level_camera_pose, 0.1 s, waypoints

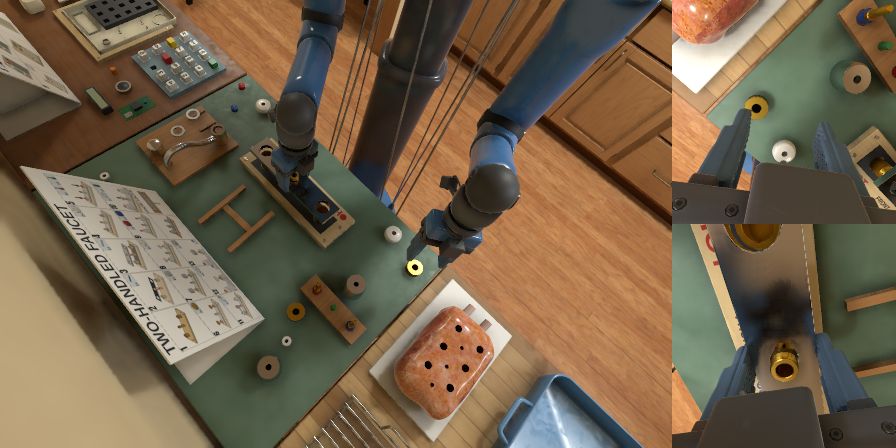R -2 737 444, 1 100 -1, -72 0 -69, 56. L 274 651 230, -10 98 -16, -98 -7 16, 58. Base. Camera 1702, 12 91 40, 99 -13 0
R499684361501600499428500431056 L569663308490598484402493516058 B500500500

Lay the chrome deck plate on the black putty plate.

R500687361501600499428500431045 L569663308491598485402493517058 B501499500
